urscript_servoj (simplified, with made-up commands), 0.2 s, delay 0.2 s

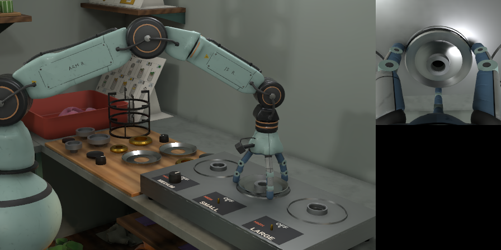R joints 46 56 60 5 60 -89, 430 -477 90, -2 -1 -100, 76 65 -2, 142, tips 0 -80 148, 69 39 148, -68 39 148. Torso joints 276. Base. Camera -824 -1141 673, 77 57 -29, 59 -80 1
servoj([0.8069, 0.9760, 1.0429, 0.0956, 1.0386, -1.5608])
rq_move(0)
set_thumb([0.000, -0.080, 0.148])
set_index([0.069, 0.039, 0.148])
set_middle([-0.068, 0.039, 0.148])
set_torso([0.276])
set_base([0.000, 0.000, 0.0000])

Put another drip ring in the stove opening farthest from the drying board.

servoj([0.8058, 0.9547, 1.0531, 0.0925, 1.0507, -1.5573])
set_thumb([0.000, -0.083, 0.146])
set_index([0.073, 0.042, 0.145])
set_middle([-0.073, 0.042, 0.146])
